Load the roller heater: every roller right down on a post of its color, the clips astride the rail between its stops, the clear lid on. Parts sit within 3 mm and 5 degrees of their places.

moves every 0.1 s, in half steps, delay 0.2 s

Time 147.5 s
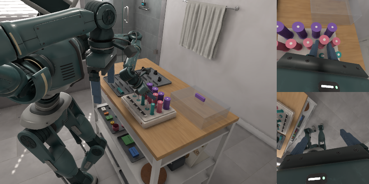C532 R479574365501600500482501402110e424533316 L529639456567572518526500404028e499577517

L499508502
L499504502
hold
hold
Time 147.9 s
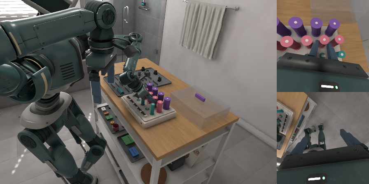C532 R479574365501600500482500402110e424533316 L529643456567572518527500404028e499578516

L499502502502500501510
L499502502502500501509
hold
hold
hold
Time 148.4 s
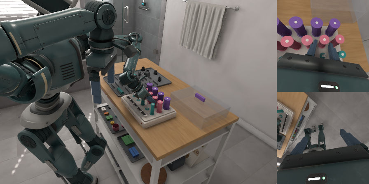C532 R479574365501600500482501402110e424533316 L529643456567572519527500404037e499578516

hold
L500486500
L500472500
L500460500499498502500
L502454501496496502500
L500458507491492504500
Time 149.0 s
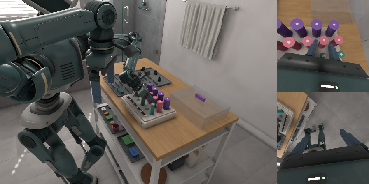C532 R479573365501600500482501402110e424533316 L529640456567572519527501404037e499577517

L499466513484486507493
L497478519478480509500
L496486526472476511500e480494544
L491494532472476511500
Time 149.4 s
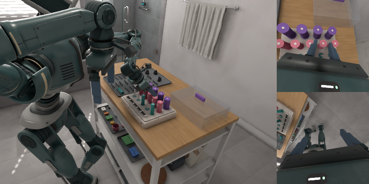C532 R479574365501600500482501402110e424533316 L529631457563575518532495406035e497573521

L490500539472476511500
L487508544471476512500
L485508550471474512500
L480506554472474511500
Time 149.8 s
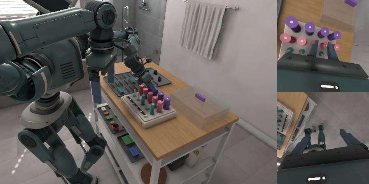C532 R479574365501600500482501402110e424532316 L527630464554583512550480416030e492573532

L477502556472476511500
L472500556471476512500
L469500556473476514500
L467502553474476512500
